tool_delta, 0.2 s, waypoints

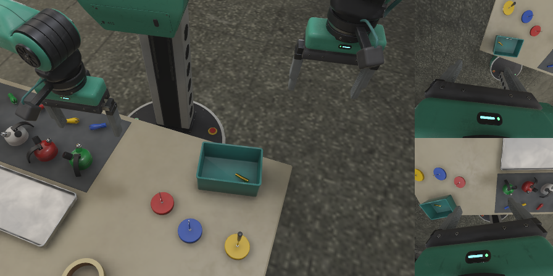R -240 519 404, 0 100 0, -98 0 19, 110. L 207 420 414, 0 100 0, -98 0 19, 100. Camera 791, 0 81 58, 100 0 0

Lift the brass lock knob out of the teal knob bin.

R500500500 L500506510500500494460
